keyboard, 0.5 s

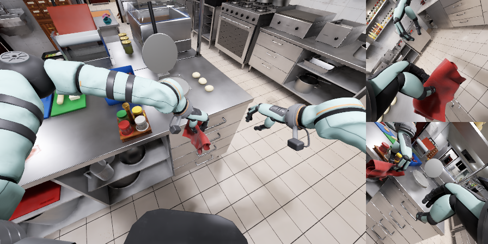R 231 364 300, -14 97 22, -51 -26 82, 23, tips 13 22 104, 18 57 106, 3 57 105. L 52 414 309, 1 100 1, -96 1 -29, 2, tips 14 -31 103, 18 -46 105, 3 -46 104. Base. Head 6 46. Camera 1426, -1 76 65, 100 1 0

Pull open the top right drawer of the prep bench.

R> f11 L> f12 x2
